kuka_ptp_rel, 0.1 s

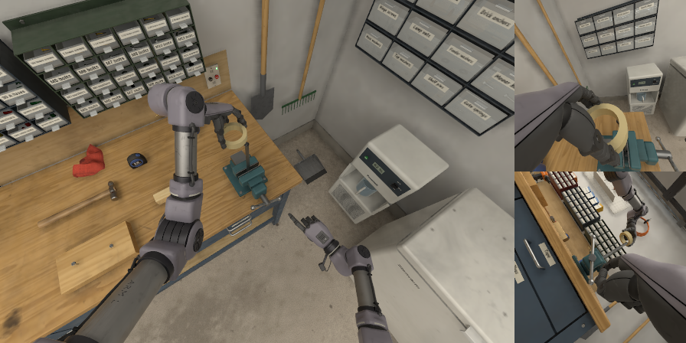R joints -2 12 70 116 -54 -138, 458 -146 912, 69 41 -59, 20 68 71, 0, tips 33 78 94, 26 110 121, 5 40 64, -11 38 59, -27 36 54. L joints 41 -4 92 28 -102 -5, 616 134 1242, -15 -31 -94, -89 45 0, 81, tips 15 3 125, 25 -95 126, 5 -92 126, -12 -43 56, -28 -40 51. Torso joints 674. Base. Camera 223 8 1768, 46 6 -89, 12 -99 0

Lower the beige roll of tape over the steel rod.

L: PTP_REL {A1 0.10, A2 -1.00, A3 -0.36, A4 -0.80, A5 0.23, A6 -0.37}
L: GRIP(66.4)
